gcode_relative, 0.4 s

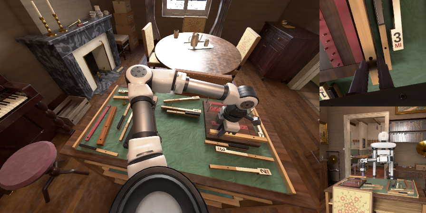R 533 -294 87, 0 0 -100, -98 20 0, 17. Base. Head -1 47. Camera 249 -1 581, 68 -1 -74, -2 -100 0

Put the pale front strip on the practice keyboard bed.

G91 G1 X0.3 Y1.1 Z-18.6 A0.1 B-0.5 C0.0 S0.1
